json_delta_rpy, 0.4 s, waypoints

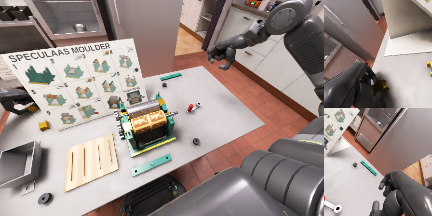R 431 -435 1010, 0 0 -100, 99 16 0, 18, tips 17 24 107, 17 69 108, 6 44 74, -10 40 66, -21 39 59. L 664 388 809, 0 0 -100, -68 74 0, 10, tips 18 -28 107, 18 -64 108, 6 -43 66, -9 -40 59, -21 -40 53. Base. Camera 141 -34 1265, 53 -29 -80, -40 -91 6

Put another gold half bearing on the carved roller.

{"right": {"position": {"x": 0.1, "y": 0.0, "z": 0.0}, "grip": 0.19, "thumb": {"thumb_x": -0.5, "thumb_y": -1.0, "thumb_z": 0.2}, "index": {"index_x": -0.1, "index_y": -0.1, "index_z": 0.0}, "middle": {"middle_x": 0.0, "middle_y": -0.2, "middle_z": -0.5}, "ring": {"ring_x": -0.1, "ring_y": 0.0, "ring_z": 0.1}, "little": {"little_x": 0.3, "little_y": 0.0, "little_z": 0.0}}, "left": {"position": {"x": 0.0, "y": 0.0, "z": 5.4}, "grip": 0.00, "thumb": {"thumb_x": 0.1, "thumb_y": -5.9, "thumb_z": -3.3}, "index": {"index_x": 1.3, "index_y": 9.1, "index_z": -3.7}, "middle": {"middle_x": 0.0, "middle_y": -1.0, "middle_z": -3.5}, "ring": {"ring_x": -1.0, "ring_y": -1.7, "ring_z": -1.7}, "little": {"little_x": 0.1, "little_y": -0.7, "little_z": -1.1}}}
